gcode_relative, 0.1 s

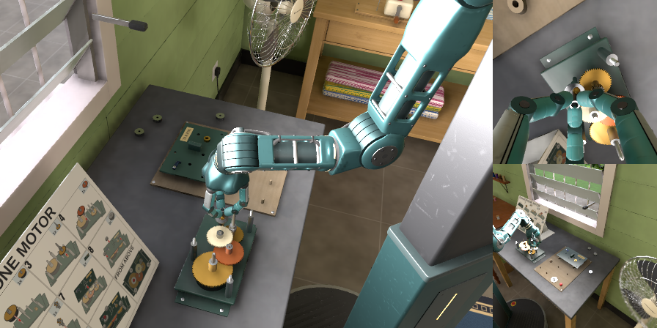R 198 333 94, -1 1 -100, -99 11 2, 7, tips 0 -12 151, 10 6 152, -10 6 151. Base. Camera -409 617 892, 63 -34 -70, -40 -91 9

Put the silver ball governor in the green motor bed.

G91 G1 X-0.1 Y0.1 Z-2.4 A0.0 B0.0 C0.0 S0.0
